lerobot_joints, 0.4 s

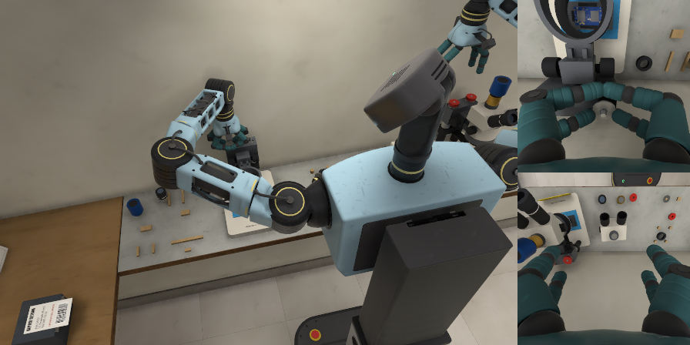R joints 147 61 -110 101 123 -115 -48, 381 -303 1291, 0 0 -100, 0 100 0, 101, tips 18 -59 131, 19 59 131, -19 59 131, -19 -59 131. L joints 112 61 -113 95 100 -86 -58, 494 326 1054, -1 0 -100, 0 100 0, 0, tips 19 5 107, 19 -6 107, -19 -17 109, -19 17 109. Torso joints 757. Base. Camera -395 339 1875, 68 -7 -73, -19 -98 -8
{"right_j1.pos": 147.3, "right_j2.pos": 61.5, "right_j3.pos": -110.2, "right_j4.pos": 100.5, "right_j5.pos": 122.6, "right_j6.pos": -115.2, "right_j7.pos": -48.3, "right_grip.pos": 91, "right_thumb_x.pos": 18.4, "right_thumb_y.pos": -59.1, "right_thumb_z.pos": 131.2, "right_index_x.pos": 18.6, "right_index_y.pos": 58.6, "right_index_z.pos": 131.2, "right_middle_x.pos": -18.6, "right_middle_y.pos": 58.7, "right_middle_z.pos": 131.3, "right_ring_x.pos": -18.6, "right_ring_y.pos": -58.6, "right_ring_z.pos": 131.3, "left_j1.pos": 112.1, "left_j2.pos": 60.7, "left_j3.pos": -113.1, "left_j4.pos": 94.9, "left_j5.pos": 100.5, "left_j6.pos": -85.7, "left_j7.pos": -58.1, "left_grip.pos": 0, "left_thumb_x.pos": 18.6, "left_thumb_y.pos": 5.0, "left_thumb_z.pos": 107.3, "left_index_x.pos": 18.6, "left_index_y.pos": -6.1, "left_index_z.pos": 107.1, "left_middle_x.pos": -18.6, "left_middle_y.pos": -17.1, "left_middle_z.pos": 109.0, "left_ring_x.pos": -18.6, "left_ring_y.pos": 17.3, "left_ring_z.pos": 109.0, "t1.pos": 756.5, "forward.pos": 0.0, "left.pos": 0.0, "turn_left.pos": 0.0}

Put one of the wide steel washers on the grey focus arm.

{"right_j1.pos": 147.3, "right_j2.pos": 61.5, "right_j3.pos": -110.2, "right_j4.pos": 100.6, "right_j5.pos": 122.6, "right_j6.pos": -115.2, "right_j7.pos": -48.3, "right_grip.pos": 91, "right_thumb_x.pos": 18.4, "right_thumb_y.pos": -59.7, "right_thumb_z.pos": 131.1, "right_index_x.pos": 18.6, "right_index_y.pos": 58.4, "right_index_z.pos": 131.1, "right_middle_x.pos": -18.6, "right_middle_y.pos": 58.7, "right_middle_z.pos": 131.0, "right_ring_x.pos": -18.6, "right_ring_y.pos": -58.5, "right_ring_z.pos": 132.0, "left_j1.pos": 111.2, "left_j2.pos": 60.8, "left_j3.pos": -113.3, "left_j4.pos": 95.2, "left_j5.pos": 99.9, "left_j6.pos": -84.7, "left_j7.pos": -57.9, "left_grip.pos": 0, "left_thumb_x.pos": 18.6, "left_thumb_y.pos": 1.3, "left_thumb_z.pos": 104.6, "left_index_x.pos": 18.6, "left_index_y.pos": 0.4, "left_index_z.pos": 102.5, "left_middle_x.pos": -18.6, "left_middle_y.pos": -7.2, "left_middle_z.pos": 102.1, "left_ring_x.pos": -18.6, "left_ring_y.pos": 7.3, "left_ring_z.pos": 103.0, "t1.pos": 756.5, "forward.pos": 0.1, "left.pos": 0.2, "turn_left.pos": 0.0}
